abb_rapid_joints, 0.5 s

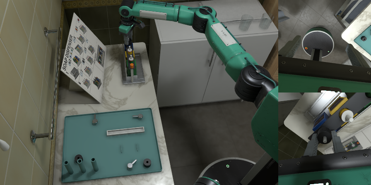R joints 89 109 -90 62 91 -89 -166, 202 -923 164, 0 -1 -100, 88 48 0, 33. L joints 104 13 -80 84 -78 104 -107, 578 -17 360, 0 0 -100, 0 -100 0, 110. Torso joints 638. Base. Camera 793 47 1175, -34 -50 -79, -83 56 0
T_ROB_R: MoveAbsJ [88.8,108.6,-90.1,61.7,90.7,-88.7,-165.8], vmax, fine, tool0;
T_ROB_R: g_MoveTo 32.6;
T_ROB_L: MoveAbsJ [103.7,13.2,-80.0,83.5,-77.9,104.2,-106.9], vmax, fine, tool0;
T_ROB_L: g_MoveTo 110.0;
Set_torso [638.0];
Set_base [0.0,0.0,0.0];

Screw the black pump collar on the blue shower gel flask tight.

T_ROB_R: MoveAbsJ [87.4,108.6,-89.7,61.6,91.6,-87.9,-130.9], vmax, fine, tool0;
T_ROB_R: g_MoveTo 22.0;
T_ROB_L: MoveAbsJ [103.7,13.2,-80.0,83.4,-77.9,104.2,-107.0], vmax, fine, tool0;
